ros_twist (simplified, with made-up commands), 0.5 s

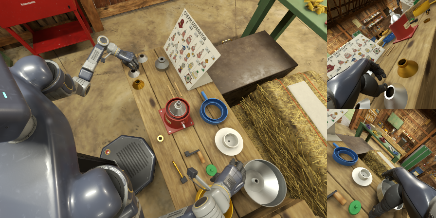R 423 -400 216, 25 0 -97, 97 0 25, 96, tips 15 -12 123, 21 106 124, 4 106 125, -13 107 122, -28 104 102. L 459 379 58, 22 -31 -93, -53 76 -37, 14, tips 15 -33 125, 24 -61 125, 6 -62 125, -10 -40 66, -22 -39 60. Base. Camera 229 -263 864, 23 32 -92, 80 -60 -1

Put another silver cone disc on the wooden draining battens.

right_twist: {linear: {x: 0.000, y: 0.000, z: 0.000}, angular: {x: 0.00, y: 0.00, z: 0.00}}
right_gripper: {position: 0.096}
right_thumb: {thumb_x: 0.000, thumb_y: 0.000, thumb_z: 0.000}
right_index: {index_x: 0.000, index_y: 0.000, index_z: 0.000}
right_middle: {middle_x: 0.000, middle_y: 0.000, middle_z: 0.000}
right_ring: {ring_x: 0.000, ring_y: 0.000, ring_z: 0.000}
right_little: {little_x: 0.000, little_y: 0.000, little_z: 0.000}
left_twist: {linear: {x: -0.001, y: 0.000, z: -0.064}, angular: {x: 0.00, y: 0.00, z: 0.00}}
left_gripper: {position: 0.014}
left_thumb: {thumb_x: 0.000, thumb_y: 0.000, thumb_z: 0.000}
left_index: {index_x: 0.000, index_y: 0.000, index_z: 0.000}
left_middle: {middle_x: 0.000, middle_y: 0.000, middle_z: 0.000}
left_ring: {ring_x: 0.000, ring_y: 0.000, ring_z: 0.000}
left_little: {little_x: 0.000, little_y: 0.000, little_z: 0.000}
cmd_vel: {linear: {x: 0.000, y: 0.000}, angular: {z: 0.000}}
